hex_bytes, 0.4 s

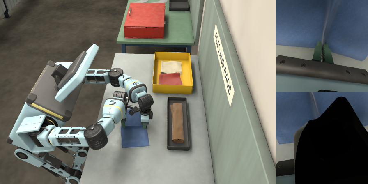R -117 1234 1141, 4 100 -1, -4 -1 -100, 45. L 9 1262 1137, -4 100 0, 3 0 100, 5. Base. Camera 1276, -2 65 76, 100 3 0

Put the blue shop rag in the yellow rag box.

80080080080080080097B8037FC7BC800800800F07800800800
